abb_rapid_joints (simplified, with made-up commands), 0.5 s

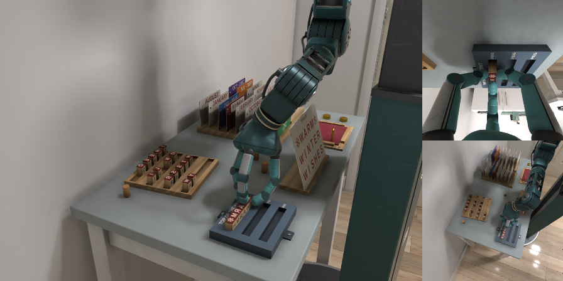R joints -99 -11 97 -34 -85 -49, 93 303 44, -7 43 -90, -93 31 22, 18, tips 0 -19 152, 16 9 152, -12 7 150. Torso joints 825. Base. Camera -238 854 472, 55 -72 -43, -80 -60 -1
MoveAbsJ [-99.3,-11.0,97.4,-34.0,-84.7,-49.0], v10, fine, tool0;
g_MoveTo 17.6;
Set_thumb [0.0,-18.8,151.9];
Set_index [15.7,9.1,152.2];
Set_middle [-12.5,7.2,150.5];
Set_torso [825.2];
Set_base [0.0,0.0,0.0];

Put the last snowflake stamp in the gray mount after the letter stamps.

MoveAbsJ [-99.5,-11.0,98.0,-34.0,-85.3,-49.1], v10, fine, tool0;
g_MoveTo 23.3;
Set_thumb [0.0,-19.8,152.0];
Set_index [18.2,10.3,152.1];
Set_middle [-16.1,9.5,151.4];
Set_base [0.1,0.0,0.0];
